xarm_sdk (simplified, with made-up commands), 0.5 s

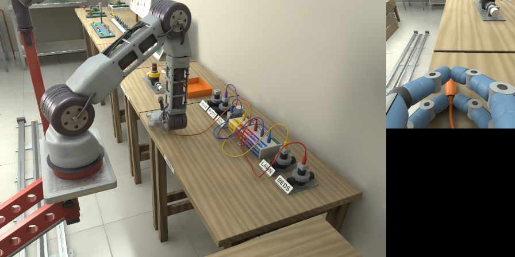R 621 315 877, -3 91 -41, 100 4 1, 0, tips 19 -6 147, 18 7 147, -18 10 147, -18 -10 147. Base. Camera 240 -952 1602, 35 78 -51, 92 -40 2
arm.set_servo_cartesian([621.4, 315.0, 877.4, 178.0, -65.9, 94.3])
arm.set_gripper_position(0)
arm.move_thumb(18.9, -5.7, 147.3)
arm.move_index(18.4, 7.4, 147.1)
arm.move_middle(-18.4, 10.2, 147.1)
arm.move_ring(-18.4, -9.7, 146.8)
base.move(0.0, 0.0, 0.0)

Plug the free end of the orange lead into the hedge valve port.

arm.set_servo_cartesian([621.6, 314.8, 877.3, 178.0, -65.9, 94.2])
arm.move_thumb(18.0, 29.9, 119.8)
arm.move_index(18.4, -40.3, 105.5)
arm.move_middle(-18.4, -39.2, 105.2)
arm.move_ring(-18.4, 38.7, 106.1)
base.move(0.0, 0.2, 0.0)
